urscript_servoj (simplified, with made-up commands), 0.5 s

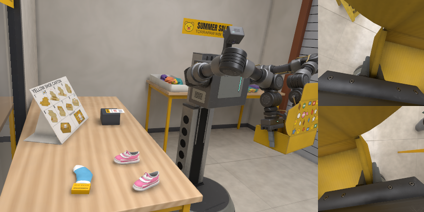R joints 112 20 -115 109 -67 -3 -2, 554 -152 129, 29 0 -96, -1 -100 0, 9. L joints 113 11 -115 106 -65 0 3, 550 98 129, 28 0 -96, 0 -100 0, 9. Torso joints 652. Base. Camera 1109 -1204 550, -79 55 -27, 55 83 9
right: servoj([1.9585, 0.3533, -2.0057, 1.9099, -1.1641, -0.0462, -0.0375])
right: rq_move(233)
left: servoj([1.9732, 0.1996, -2.0144, 1.8419, -1.1379, 0.0060, 0.0483])
left: rq_move(233)
set_torso([0.652])
set_base([0.000, 0.000, 0.0000])

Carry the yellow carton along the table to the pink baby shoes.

right: servoj([1.9580, 0.3564, -2.0091, 1.9147, -1.1663, -0.0531, -0.0358])
right: rq_move(236)
left: servoj([1.9742, 0.2004, -2.0098, 1.8414, -1.1355, 0.0095, 0.0499])
left: rq_move(236)
set_base([0.026, -0.002, -0.1594])
